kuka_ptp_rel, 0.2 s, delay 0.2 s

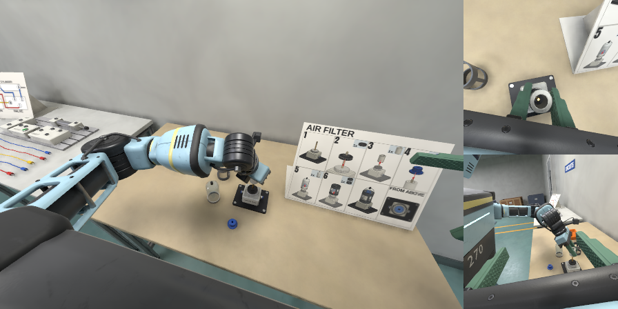R joints 34 43 17 125 -51 79 -40, 342 -231 1226, 6 100 -7, 99 -5 9, 110. L joints 91 27 -82 111 -128 79 58, 499 33 994, 46 -22 -86, -43 -90 0, 29. Torso joints 480. Base. Head 15 42. Camera 141 22 1409, 71 20 -67, 26 -96 0

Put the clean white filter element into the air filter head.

L: PTP_REL {A1 -1.09, A2 -0.13, A3 -0.62, A4 -0.64, A5 -1.30, A6 -0.94, A7 0.01}
L: GRIP(23.2)
